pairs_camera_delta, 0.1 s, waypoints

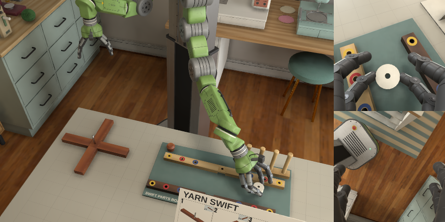R -335 -274 1583, 0 74 67, -99 12 -13, 126, tips 18 -74 147, 18 74 147, -18 74 147, -18 -74 147. L 345 278 1244, 53 83 19, -66 54 -52, 54, tips 19 35 147, 18 -35 147, -18 -27 150, -18 22 147. Base. Camera 1991, -1 -71 -71

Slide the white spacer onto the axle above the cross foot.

R: position x=-1 y=+0 z=+1 rotation rx=+0.1 ry=+0.0 rz=+0.0 | L: position x=-10 y=-12 z=-11 rotation rx=-0.5 ry=+0.1 rz=+0.5 grip=+1 thumb thumb_x=+0 thumb_y=-1 thumb_z=+0 index index_x=+0 index_y=+0 index_z=+0 middle middle_x=+0 middle_y=+9 middle_z=-2 ring ring_x=+0 ring_y=-9 ring_z=-2 | base forward=+1 left=+0 turn_left=+0.0
